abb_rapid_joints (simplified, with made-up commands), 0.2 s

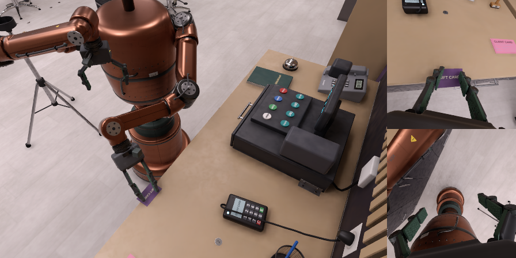R joints 102 64 -60 118 -64 101 -100, 378 -125 218, 0 0 -100, 0 -100 0, 138. L joints 78 8 -57 68 25 -100 90, 774 -27 25, 56 29 -78, 47 -88 0, 46. Torso joints 339. Camera 1209 75 850, -64 11 -76, 20 98 -2
T_ROB_R: MoveAbsJ [102.0,64.3,-60.2,117.5,-64.4,100.9,-100.1], v10, fine, tool0;
T_ROB_R: g_MoveTo 138.0;
T_ROB_L: MoveAbsJ [77.5,8.1,-57.4,67.8,25.4,-99.8,89.9], v10, fine, tool0;
T_ROB_L: g_MoveTo 46.2;
Set_torso [339.2];

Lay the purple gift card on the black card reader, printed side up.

T_ROB_L: MoveAbsJ [77.9,8.0,-56.6,67.9,26.2,-100.5,89.7], v20, fine, tool0;
T_ROB_L: g_MoveTo 46.0;
